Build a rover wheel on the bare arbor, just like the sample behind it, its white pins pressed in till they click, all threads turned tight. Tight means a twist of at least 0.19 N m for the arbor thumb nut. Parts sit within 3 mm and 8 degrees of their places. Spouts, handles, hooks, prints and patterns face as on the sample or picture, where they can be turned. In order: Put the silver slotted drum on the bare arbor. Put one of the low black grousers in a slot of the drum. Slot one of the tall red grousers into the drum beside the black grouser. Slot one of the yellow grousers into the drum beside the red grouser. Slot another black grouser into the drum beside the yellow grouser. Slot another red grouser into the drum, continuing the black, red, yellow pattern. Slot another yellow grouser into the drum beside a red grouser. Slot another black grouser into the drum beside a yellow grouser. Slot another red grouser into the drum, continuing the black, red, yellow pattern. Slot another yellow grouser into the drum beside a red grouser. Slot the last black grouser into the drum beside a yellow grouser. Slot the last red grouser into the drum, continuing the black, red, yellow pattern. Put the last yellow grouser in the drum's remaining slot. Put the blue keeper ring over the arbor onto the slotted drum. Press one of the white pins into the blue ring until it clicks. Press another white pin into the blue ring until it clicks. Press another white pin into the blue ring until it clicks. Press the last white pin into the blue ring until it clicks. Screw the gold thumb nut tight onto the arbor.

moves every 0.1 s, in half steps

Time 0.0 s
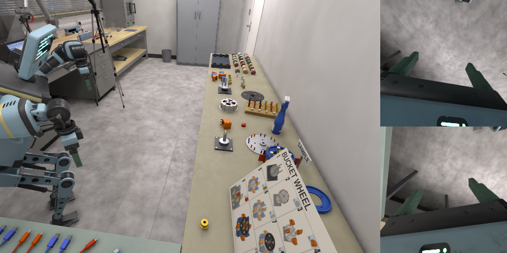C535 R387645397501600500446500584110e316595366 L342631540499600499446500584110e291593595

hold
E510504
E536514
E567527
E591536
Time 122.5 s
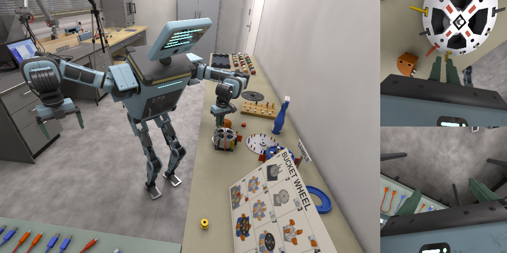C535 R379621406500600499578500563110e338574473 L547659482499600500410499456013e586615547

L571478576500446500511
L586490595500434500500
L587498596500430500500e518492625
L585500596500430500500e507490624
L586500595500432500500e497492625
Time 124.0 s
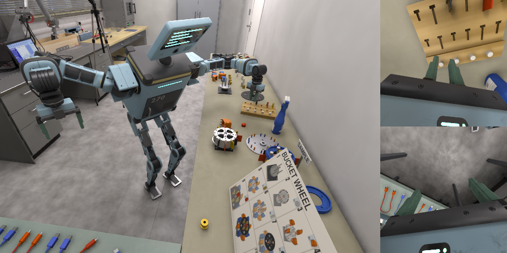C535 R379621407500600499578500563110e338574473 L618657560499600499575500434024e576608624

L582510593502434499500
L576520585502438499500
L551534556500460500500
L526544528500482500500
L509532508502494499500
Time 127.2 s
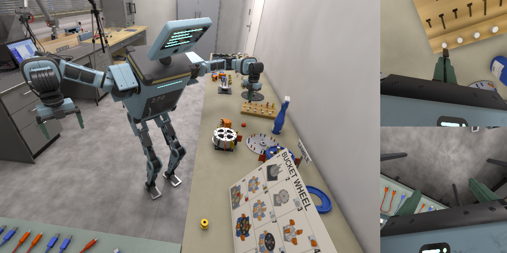C535 R379621407500600499578500563110e338574472 L604650545500600500562500422003e580609619

L411502402500550500500e536510431
L411500402500552500500
L413498404500552500500
L411502405498550501500
L413502404498550501500
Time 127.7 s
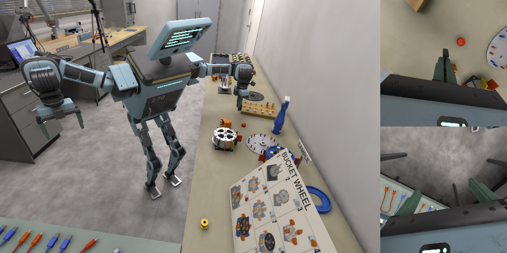C535 R379621407500600499578500563110e338574472 L579650519500600500518500402003e589613596

L411500402500552500500e518508384
L411498402500552500500e509502376
L413500404500550500500e500486381
L411500405500550500500e489484377
L411498405498550501500e478486376
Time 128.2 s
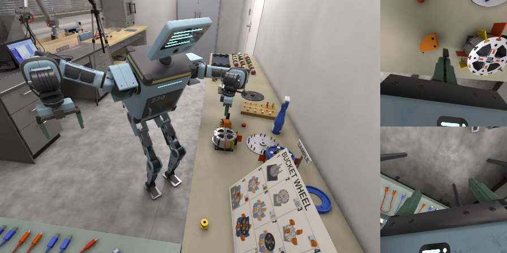C535 R379621407500600499578500563110e338574473 L555650492500600501469501405003e590612562

L411502405500550503500e469478381
L418502410498548501500e462478391
L437508430499536498500e465490417
L457514455498524501500
L479512478498512501500
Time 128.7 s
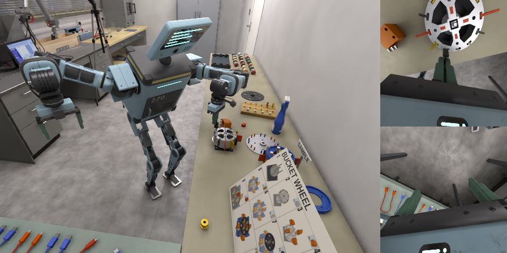C535 R378621406500600499578500563110e338574472 L538652474499600501439500421003e581609537

hold
hold
hold
hold
hold
L500504500
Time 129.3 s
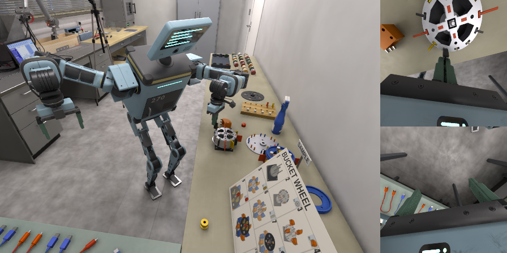C535 R379621406500600499578500563110e338574472 L538653474500600500439500421003e581609536

L500508500
L500510500
L500510500
L500510500
L500510500
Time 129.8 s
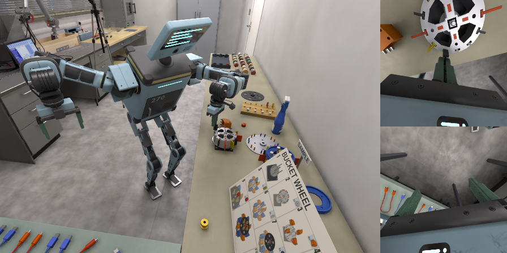C535 R379621406500600499578500563110e338574472 L538655474500600500439500421003e581611536

L500512500
L500512500
L500510500
L502510499
L502512499
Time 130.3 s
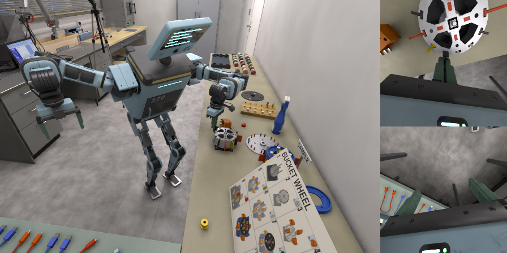C535 R379621407500600499578500563110e338574472 L538658473499600500439500421003e581613536

L500512500
L500512500
L500510500
L500510500
L500510500
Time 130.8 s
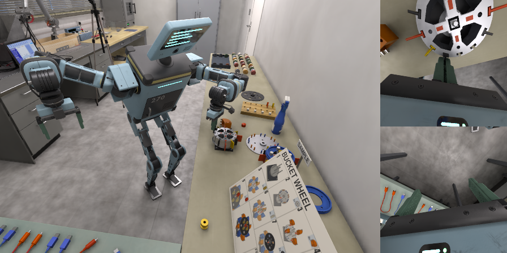C535 R379621407500600499578500563110e338574472 L538661474500600500439500421003e581614537

L500510500
L500510500
L500512500
L501512502
L501510502
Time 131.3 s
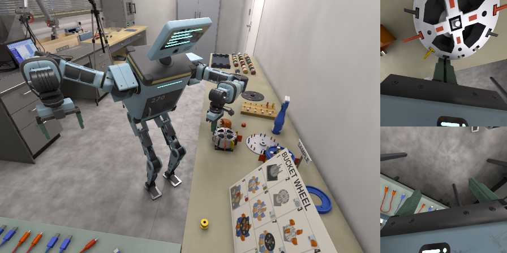C535 R379621406500600499578500563110e338574472 L538664474500600500439500421003e581616537

L500506500
hold
hold
L500500500
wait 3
L500500500500500500510
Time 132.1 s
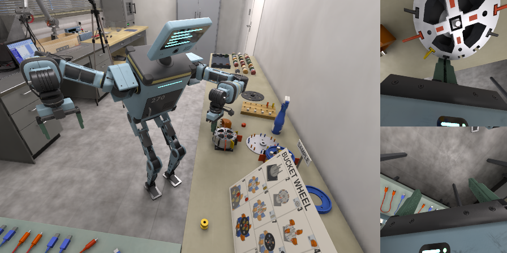C535 R379621407500600499578500563110e338574472 L538664474500600500439500421004e581616537

hold
hold
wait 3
L505476503500498500500
L516456513500492500500
L550460542500476500500
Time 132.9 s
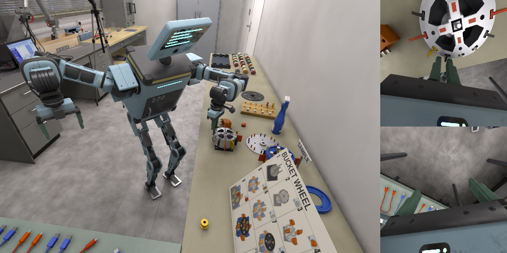C535 R379621406500600499578500563110e338574472 L539660475500600500441500419013e582614538

L581478570500462500511
L600490583500454500500e539494613
L603498586500452500500e531494622
L603500586500450500500e521496623
L600500586501450502500e510496616
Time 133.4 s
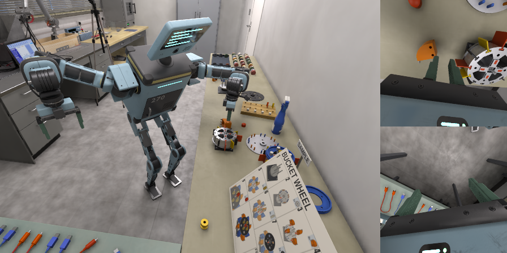C535 R379621406500600499578500563110e338574473 L565657496500600499480499402024e591612568

L600502586501452502500e501496611
L603500586502452499500
L603500586502452499500
L603500586500452500500
L601500585500452500500
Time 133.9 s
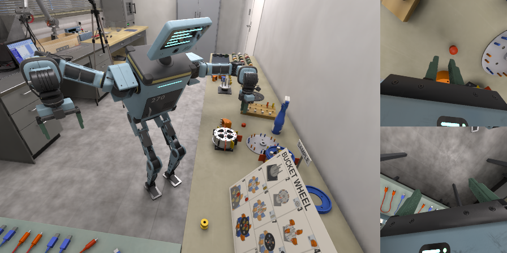C535 R379621406500600499578500563110e338574472 L593657520499600500525500403024e589611596

L601500585500452500500
L603500586500450500500
L600500586502450499500
L600500586502452499500
L603500586500452500500
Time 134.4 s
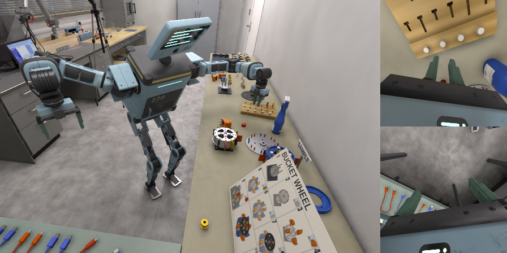C535 R379621407500600499578500563110e338574472 L620657543499600500566500425024e584610611

L603500586500452500500
L601502585502452499500
L599510582502452499500e505496491
L591520575502456499500e509498480
L565534550500470497500e509502482
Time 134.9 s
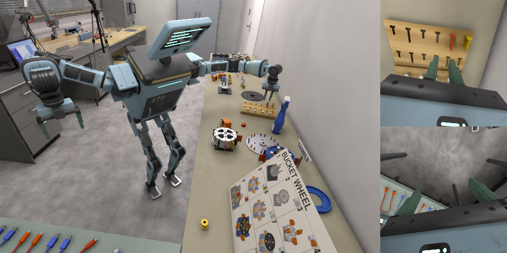C535 R379621407500600499578500563110e338574472 L647659567499600500592501462024e584610610

L532544523500486497500
L512530505
L503510500500500500500
L499502498500500500500
hold
